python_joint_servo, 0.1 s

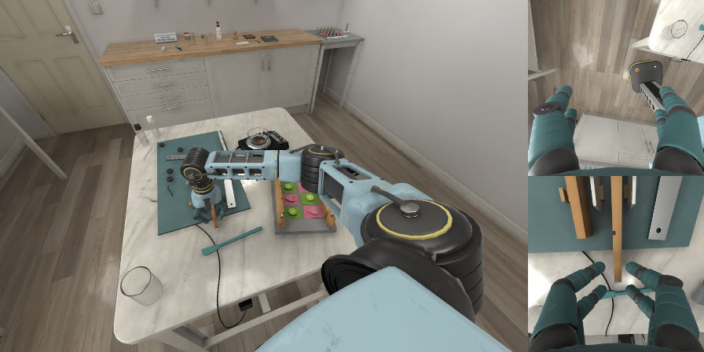R joints 58 38 -71 84 -115 86 -23, 516 -199 73, 1 0 -100, -42 -91 0, 26, tips 19 -22 131, 19 21 131, -19 22 131, -19 -22 131. L joints 169 69 -135 103 120 -115 109, 359 371 475, 0 0 -100, -19 -98 0, 112, tips 19 66 131, 19 -66 131, -19 -66 131, -19 66 131. Torso joints 812. Base. Head -43 46. Camera 113 -54 654, 51 -48 -71, -68 -73 0
right.servo_j([1.015, 0.668, -1.231, 1.471, -2.001, 1.501, -0.393])
right.gripper.move(0.026)
right.move_thumb(0.019, -0.022, 0.131)
right.move_index(0.019, 0.021, 0.131)
right.move_middle(-0.019, 0.022, 0.131)
right.move_ring(-0.019, -0.022, 0.131)
left.servo_j([2.957, 1.203, -2.353, 1.794, 2.103, -2.013, 1.907])
left.gripper.move(0.112)
left.move_thumb(0.019, 0.066, 0.131)
left.move_index(0.019, -0.066, 0.131)
left.move_middle(-0.019, -0.066, 0.131)
left.move_ring(-0.019, 0.066, 0.131)
torso.move(0.812)
base.move(0.000, 0.000, 0.000)
head.move(-0.750, 0.795)

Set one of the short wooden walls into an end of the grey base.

right.servo_j([1.095, 0.618, -1.208, 1.302, -1.964, 1.535, -0.516])
right.gripper.move(0.027)
left.servo_j([2.956, 1.201, -2.353, 1.792, 2.102, -2.012, 1.906])
